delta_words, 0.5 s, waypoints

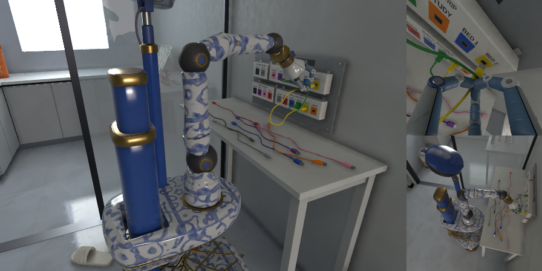R 424 218 1026, 70 67 25, 51 -22 -83, 1, tips 0 -9 133, 5 3 131, -7 7 133. Base. Camera 443, 0 39 92, 100 1 0

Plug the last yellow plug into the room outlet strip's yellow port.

R right 10 down 1 away 5 tipaway 0 close 1t500507495i495497496m509492492 B500500500
